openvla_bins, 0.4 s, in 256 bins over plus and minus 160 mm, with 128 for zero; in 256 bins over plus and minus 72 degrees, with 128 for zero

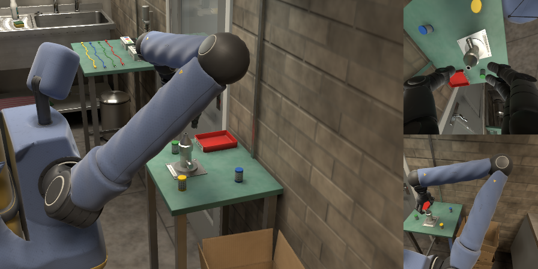R -73 -35 1714, 16 74 65, -99 9 15, 68, tips 0 -46 177, 15 45 178, -15 45 178. Camera 1789, 1 -90 -43

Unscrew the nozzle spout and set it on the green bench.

137 145 149 110 129 143 107 128 128 128 128 128 128 128 128 128
